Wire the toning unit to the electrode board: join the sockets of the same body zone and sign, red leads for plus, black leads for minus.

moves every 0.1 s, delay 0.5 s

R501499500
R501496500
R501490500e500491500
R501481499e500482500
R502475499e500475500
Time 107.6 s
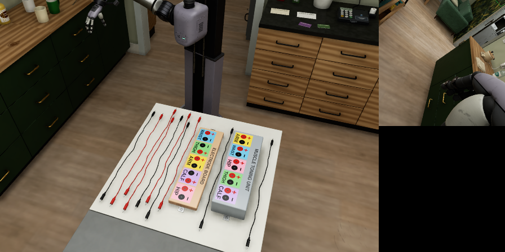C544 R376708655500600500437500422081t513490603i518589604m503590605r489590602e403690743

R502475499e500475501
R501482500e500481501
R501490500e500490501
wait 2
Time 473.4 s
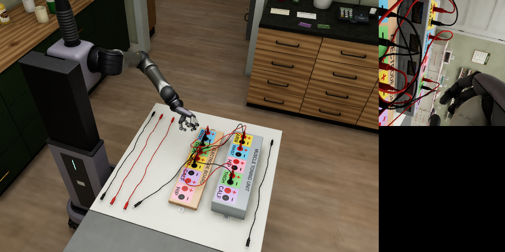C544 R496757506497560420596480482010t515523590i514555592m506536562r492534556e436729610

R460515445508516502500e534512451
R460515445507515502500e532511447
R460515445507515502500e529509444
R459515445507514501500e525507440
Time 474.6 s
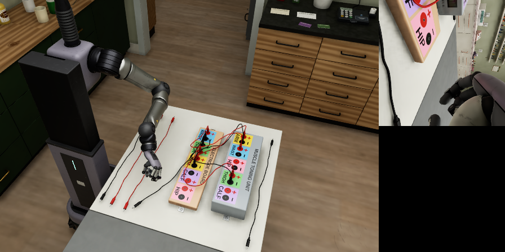C544 R456773452459575448576496435010t515523590i514555592m506536562r492534556e464742564

hold
R499503501
hold
hold
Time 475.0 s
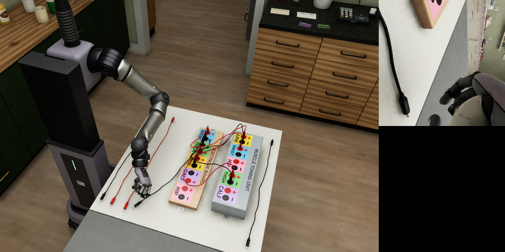C544 R447780440455577455570500429010t515523590i514555592m506536562r492534556e464744548

hold
hold
hold
hold
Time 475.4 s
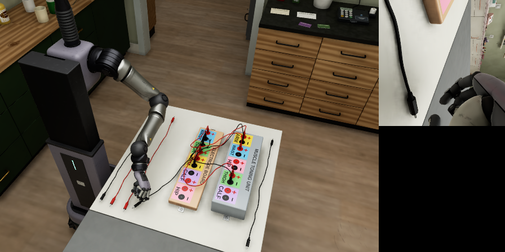C544 R446784439454577455570500428010t515523590i514555592m506536562r492534556e463745546

hold
R498507500
R498516499500499500500
R497521498
R497521498
R498518499500499500500
R499515500
R499510501
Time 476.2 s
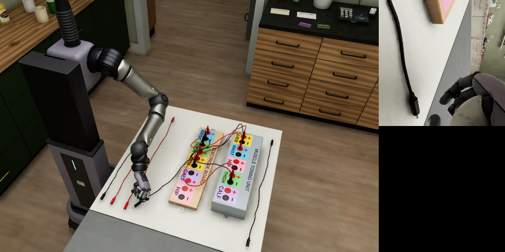C544 R446785439454577455570500428010t515523590i514555592m506536562r492534556e463745546

R499507501500499499500e493506500
R499504501e494505501
hold
R500501501500500500500
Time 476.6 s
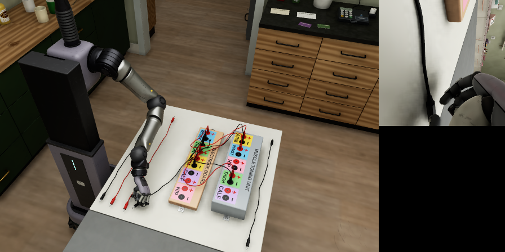C544 R445792438454577455571500429010t515523590i514555592m506536562r492534556e460747545

hold
Rt500504500i500496500
Ri500495500
hold
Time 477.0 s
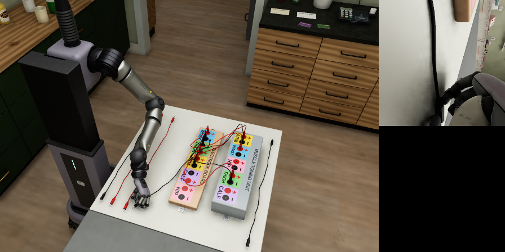C544 R445794438455577454571500430010t514523590i514555592m506536562r492534556e458749545

Rt500502500i500495500
Rt500502500i500495500
Ri501495500
Rt501501499i501496498
Rt502512493i503488492m500500498r500500498
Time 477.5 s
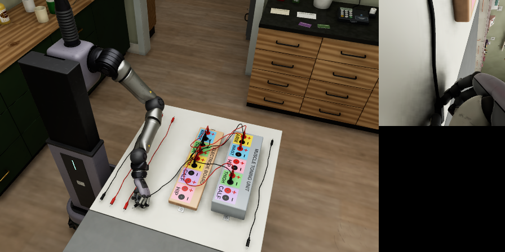C544 R445794438455577454571500430006t514526590i515553592m506536562r492534556e458749545

Rt503520486i505481485m500500497
Rt503523485i505479484r500500497
Rt504524484i506478483m500500497
Rm500500497r500500498
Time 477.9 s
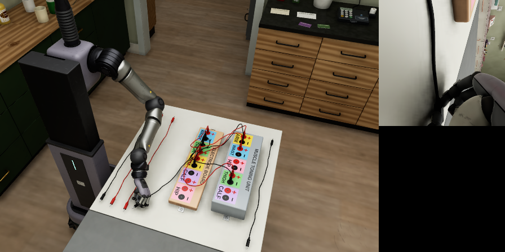C544 R446794438455577454571499430003t514528590i515550592m506536562r492534556e458749545

Rt504524483r500500498
Ri506477482m500500497r500500498
hold
Rm500500497r500500498
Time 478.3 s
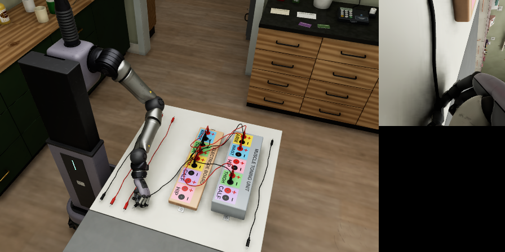C544 R445794438455577454571500430002t515528590i515549591m506536560r492534554e458749545

hold
R499499501
Rm500501499r500501498
hold
hold
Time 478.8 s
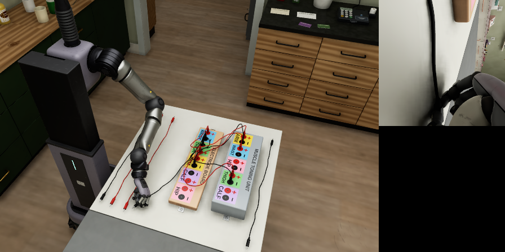C544 R445794438455577454571500430001t515529591i515549592m506536555r492534550e458749545

hold
Rr500501499
hold
hold
Rt502518488i504483488
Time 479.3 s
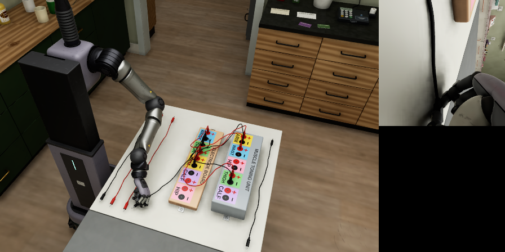C544 R445794438455577454571500430002t515529591i515548592m506537553r492534548e458749545

Rt500506497i501494497
Rt500499500i500501500
Rt500497500i500502500
Rt500496500i499504500
Rt500495500i499504500
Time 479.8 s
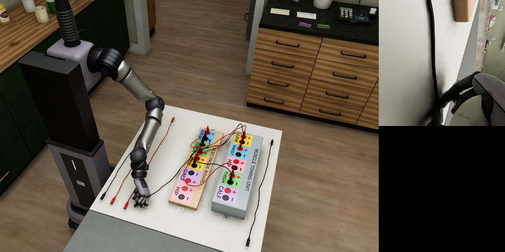C544 R445794438455577454571500430002t515529591i515548592m506537553r492536547e458749545

Ri499504500
hold
hold
R500501501
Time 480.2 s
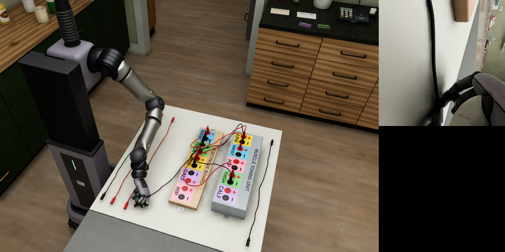C544 R445794438455577454571500430004t515527591i515550592m506537553r492536547e458749545

R499503501t500505500i501494500m500499510r500498509
hold
hold
Rt500503500i501494500
R499503502
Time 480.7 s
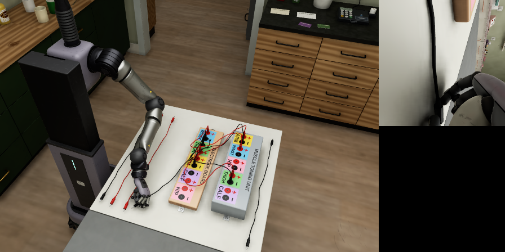C544 R445794438455577454571500430011t515523591i514554592m506537553r492536547e458749545

Rt500498499i500499499
Rt501508495i502490494m500500498r500500499
Rt502518489i504482487m500500497r500500497
Rt503523485i505479484
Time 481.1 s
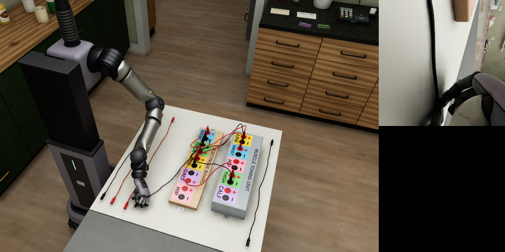C544 R445794438455577454571499430004t514527591i515550592m506536562r492534555e458749545

Rm500500497
Rt504524484i506477483m500500497r500500498
Ri506477482r500500498
Rt504524483m500500497r500500498
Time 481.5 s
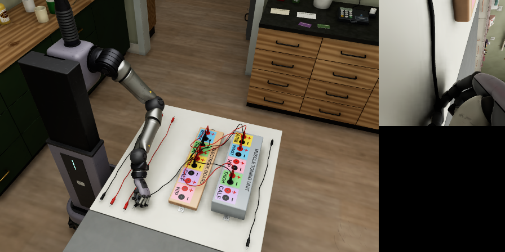C544 R445794438455577454571499430002t514527590i515548591m506536562r492534555e458749545

hold
Rm500500497r500500498
R499496502
R499486502
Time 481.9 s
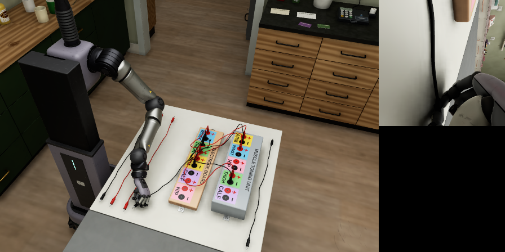C544 R445794438455577454571499430001t514528590i515548592m506536558r492534552e458749545

R501471505501500499500i506477481m500501499r500501498
R503455511502500497500t503520486i505480485m500501499e516486506
R506447521504500495500t502517489i504484488m500501498r500501498
R510445531508500493500t501512492i503488492
R518449538511499490500t501514491i503486491m500501499r500501499
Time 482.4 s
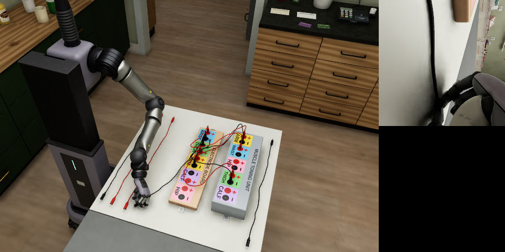C544 R445794438455577454571500430001t515528591i515548592m506536554r492534549e458749545

R527454540513499488500t501517489i504484489e523472516
R536460538514499487500t501519487i504482487r500501500e520473515
R543465535515499486500t502522485i505480484e517475513
R548470531516499486500t503524483i506478482e515476509
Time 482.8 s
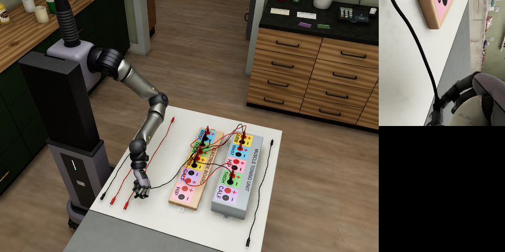C544 R447780442458580456571499430002t516528591i515548592m506538553r492535547e462745547

R551474528517499485500t503524482i506477481e513477506
R553477525518499485500e512479502
R553479524518499485500
R553480523518498485500
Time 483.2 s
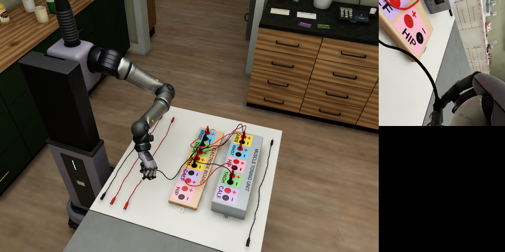C544 R456766454469589468572500431003t515528591i515547592m506538552r492536547e470736553

R552481522518498484500
R552481522518498484500
R552482521517499484500
R552482522517499484500t501525480
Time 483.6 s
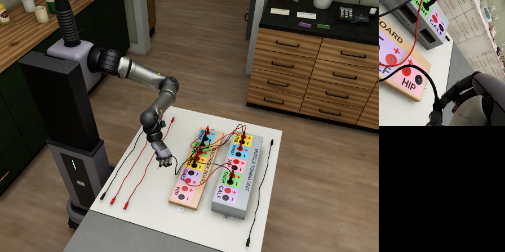C544 R474758464485598485573501432003t516528591i515547592m506538552r492536547e475729555

R552484522517499484500
R553485523518498484500
R554487523518498484500e504488498
R556489523517498484500
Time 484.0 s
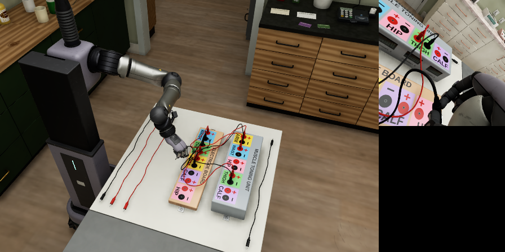C544 R492753472502600505575502434002t517528591i515547592m506538552r492536547e478722555

R557492524517499485500
R559496524516499485500
R560502525516499486500
R560511523515499486500
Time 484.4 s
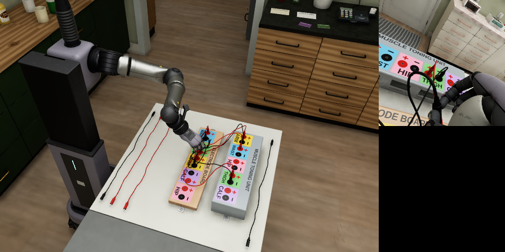C544 R510748479519595525576502435002t517528591i515547592m506538552r492536547e480717555

R558521519514499487500
R550531513512499489500
R539538507510500491500
R528537502506500493500e498501472
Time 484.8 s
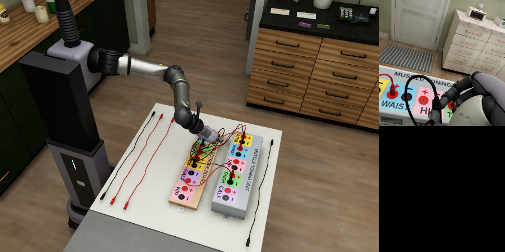C544 R529745487533584542578501437002t517528591i515547592m506538552r492536547e481713555

R519532499
R511521499
R505511500500500499500
Rt499523482i505480484
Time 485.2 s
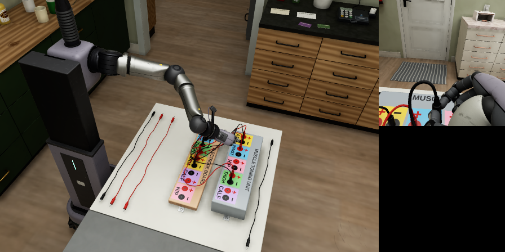C544 R548752493543571556579501438002t517528591i515547592m506538552r492536547e482710551

Rt498519486i504483488r500501499
Rt497515489i503487491m500500499
Rt497512492i502489493
Rm499500500
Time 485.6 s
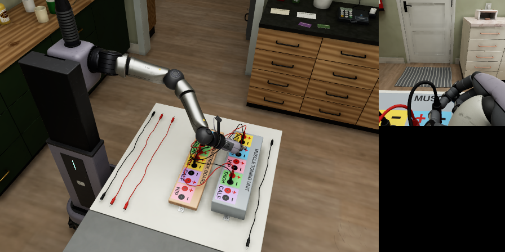C544 R554762493546567558579500438002t517528591i515547592m506538552r492536547e481710543

Ri502488492m500500501r500500501
Rt503510496
hold
R501503502502500497500
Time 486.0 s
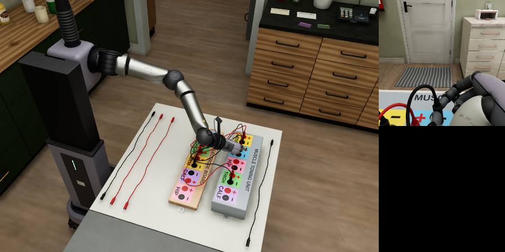C544 R555763493546567559579500438002t514528590i515547592m506538551r492537546e481710542

R504507504505500494500t505510496
R506510505508500492500
R506511506509500491500
R504510504508500491500
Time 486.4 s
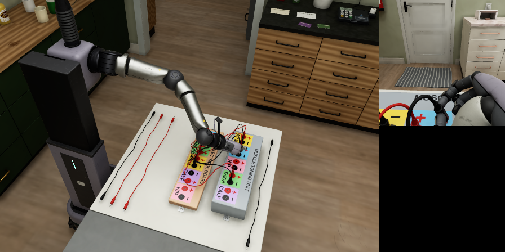C544 R555763493546567558579500438001t510529589i516547592m506538552r492537547e481710542

R502508503506500493500
R501503502503500495500
Rt505511495
hold
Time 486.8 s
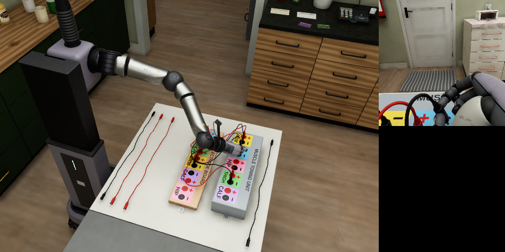C544 R556766494550560562579499438002t511528589i516547592m506538552r492537547e481710539

hold
hold
hold
hold
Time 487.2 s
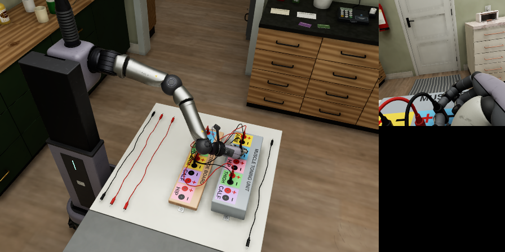C544 R557768495554552566578497438002t511528589i516547592m506538552r492537547e479710533

hold
R498499502
hold
hold
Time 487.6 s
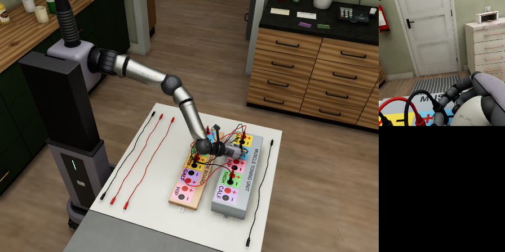C544 R557768495554552566578496438002t513528589i516547592m506538552r492537547e479710532

hold
R497498502
R495497502t504511495
R494497502
R494497501
hold
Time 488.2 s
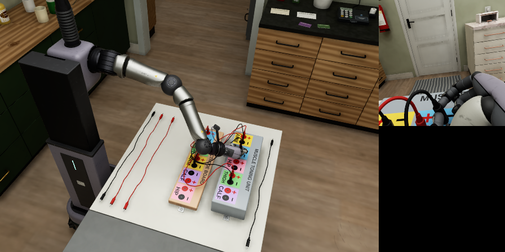C544 R557768495554552566578496438002t513528589i516547592m506538552r492537547e479710533

R497498501
hold
hold
hold
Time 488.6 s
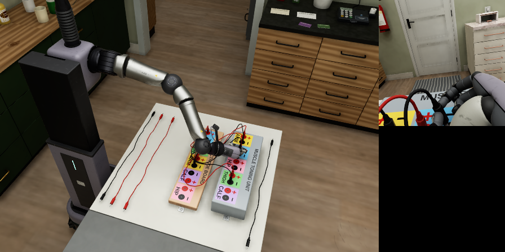C544 R556768495554552566578496438002t514528589i516547592m506538552r492537547e479709533

hold
R499501501
R499503501
R499504500
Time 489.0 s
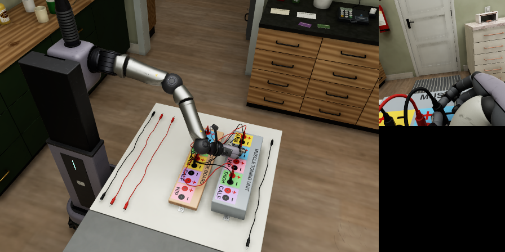C544 R555768495554552566578496438002t514528589i516547592m506538552r492537547e480709534

R499504500501501500500
R498503499503501500500
R498501498505500500500t503513495i503488492
R498501497508500501500t503515493i503486489r500499500
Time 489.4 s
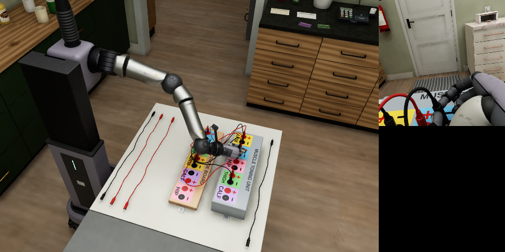C544 R555768495554552566578496438002t514528590i516547592m506538552r492537547e480709534

R498502496510500501500t503518491i504484487
R497501498508500501500t503520489i505482485
Rt503522487i505480483
Rt503524485i506479481
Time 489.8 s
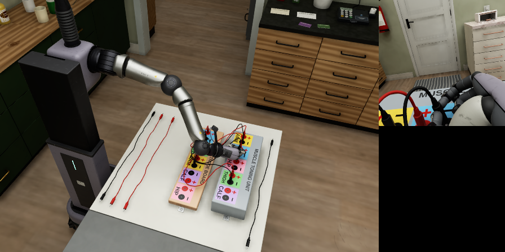C544 R555769495555551567578497438002t515528589i516547592m506538552r492537547e479710532

R499500501t502522487i505480483
Rt501517490i504483487r500501499
Rt499513493i503486490m500500499
Rt499510496i503489493
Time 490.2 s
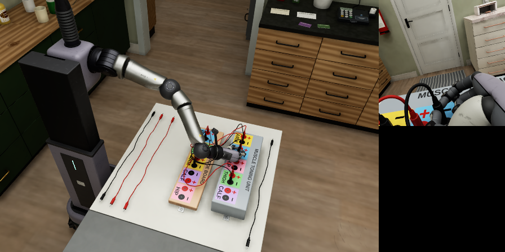C544 R555769493554545571578503438001t516528590i516547591m506538552r492536547e477714530

hold
R499498502t499512495i503488492m500500501
R500496502t500515492i504486490r500500501
R501494501t500517490i504484488
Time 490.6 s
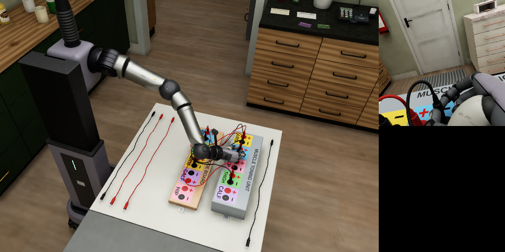C544 R555770493554544571578504438001t518529590i516547591m506538552r492537546e477714530

R503494501t500513493i503487491
R504494500t499511495i502489493
R505496500
R505498500
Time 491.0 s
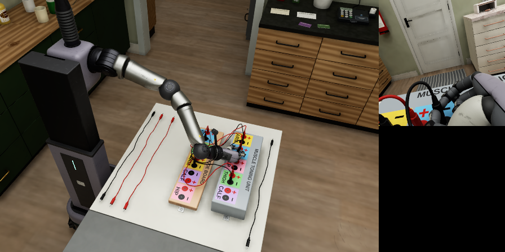C544 R555769493554544571578504438002t517528590i516546591m506538552r492537546e477714530

hold
hold
hold
hold
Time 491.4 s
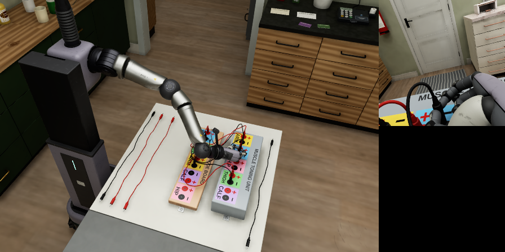C544 R556768493554544571578504438002t516528590i516547592m506538552r492537547e477713530

R496498503
R493498503
R491498504
R491499503
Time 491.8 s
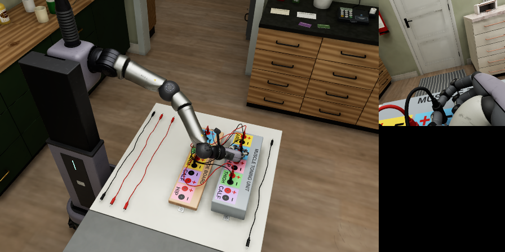C544 R557768493554544571578504438002t515528590i517547592m506538552r492537547e477715529

hold
R496499502
hold
hold
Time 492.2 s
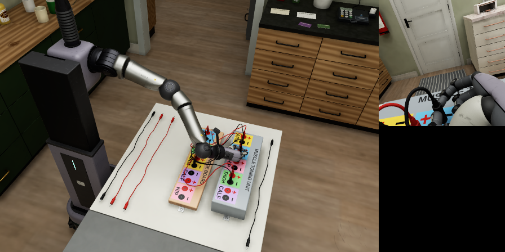C544 R556768493554544571578504438002t514528590i517547592m506538552r492537547e477714529

Rt503511495i501488492r500499500
hold
hold
R500498501
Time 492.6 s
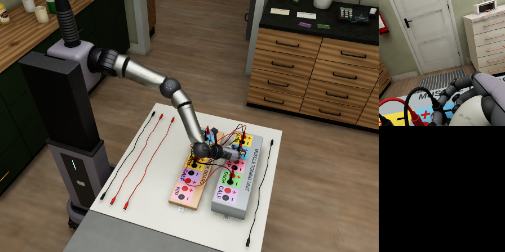C544 R555768493554544571578504438002t514528590i517547592m506538552r492537547e478712530

R501499501
R501502502
R500503502
hold
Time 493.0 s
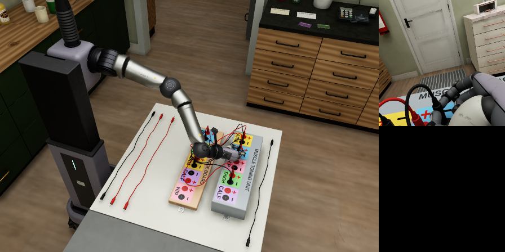C544 R555768493554544571578504438002t516528590i515547592m506538552r492536547e478712530

hold
R499499501
hold
hold
